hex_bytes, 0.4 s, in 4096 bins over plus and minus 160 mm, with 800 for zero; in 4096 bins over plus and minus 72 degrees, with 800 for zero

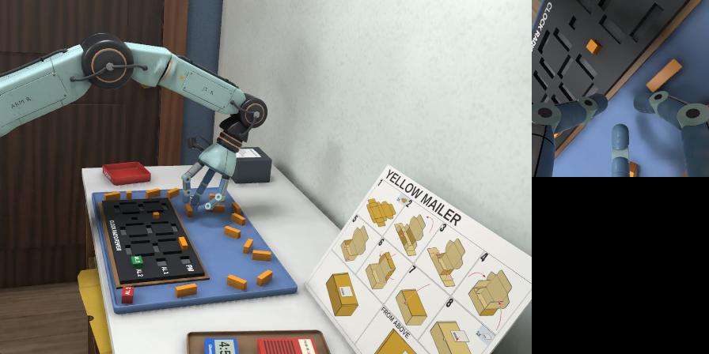R -115 545 1240, -42 87 -25, 75 49 43, 30, tips 0 -23 146, 20 12 146, -20 12 147. Base. Camera 1463, 4 35 94, 99 -10 0

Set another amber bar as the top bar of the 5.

69BB6E6755C17B66F1C8C800800800800800800800800800800800800
